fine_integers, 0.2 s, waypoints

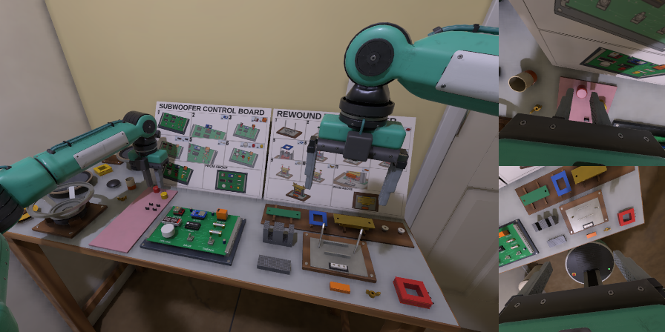R 501 8 246, 0 0 -100, 0 -100 0, 110. L 610 577 40, 0 0 -100, 18 -98 0, 30. Base. Camera 138 37 478, 80 33 -50, 38 -92 0
50129,838,24580,31395,-17,-39,11000,61024,57711,4002,31259,2782,42,3005,0,0,0

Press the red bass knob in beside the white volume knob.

50146,869,24570,31403,-16,-24,11000,61029,57766,2743,31266,2789,85,3005,9,0,-1
